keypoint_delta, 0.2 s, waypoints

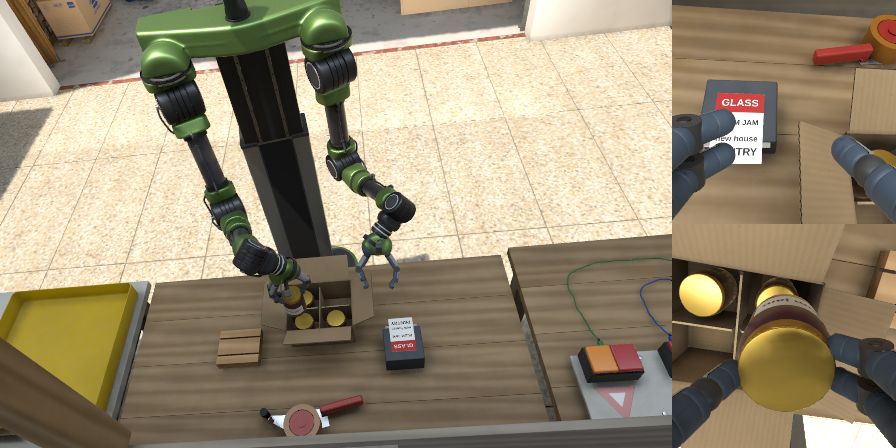R -276 1227 771, -1 100 0, -96 -1 -28, 49, tips 0 -33 145, 12 33 146, -12 34 146. L -16 1242 797, -3 69 -73, -100 0 4, 59, tips 0 38 145, 12 -38 146, -12 -38 146. Base. Camera 2273, -9 76 64, 99 12 0

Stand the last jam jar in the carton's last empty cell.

R556515545486500504520501496t500527491i500478494m500477494 L500500500495500501504500500t500500500i500500500m500500500 B500500500
